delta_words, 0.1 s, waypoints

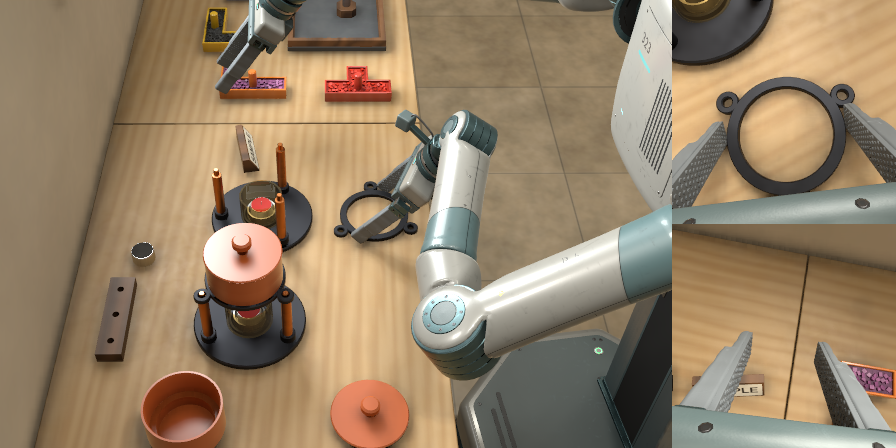R -195 981 1284, -58 82 -3, -5 0 100, 64. L 73 1104 1059, -52 83 21, 37 0 93, 119. Base. Camera 1122, 1 73 68, 100 -1 0

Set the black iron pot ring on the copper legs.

R right 0 tipaway 0 L up 40 tipaway 0 close 10 B500500500
